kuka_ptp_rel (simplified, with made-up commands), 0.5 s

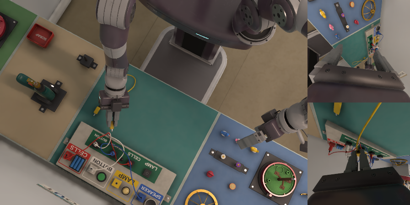R joints -13 30 77 65 -5 -36 -25, 492 -74 97, 65 21 -73, -58 76 -30, 12. L joints 53 28 16 125 72 37 119, 340 346 258, 45 -36 -82, 73 -38 57, 94. Torso joints 826. Base. Camera 606 147 1385, -19 -10 -98, -48 87 1

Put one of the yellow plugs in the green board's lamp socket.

R: PTP_REL {A1 -1.06, A2 -2.90, A3 0.15, A4 -4.51, A5 -16.80, A6 3.29, A7 -32.75}
R: GRIP(0.0)
L: PTP_REL {A1 0.05, A2 0.03, A3 -0.71, A4 0.48, A5 -0.29, A6 0.08, A7 0.30}
SET_torso({t1 -1.8})
